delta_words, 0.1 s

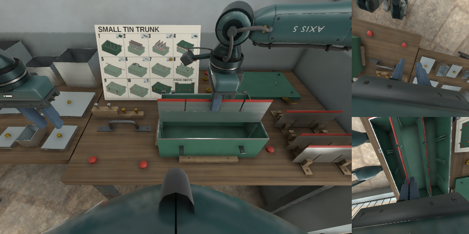R 108 310 321, 0 100 0, 1 0 100, 2. L -307 296 246, 0 100 0, -100 0 0, 30. Base. Head 0 48. Camera 1286, 0 74 67, 100 0 0

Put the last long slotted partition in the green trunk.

R down 11 close 2 L right 0 B500500500 E500500
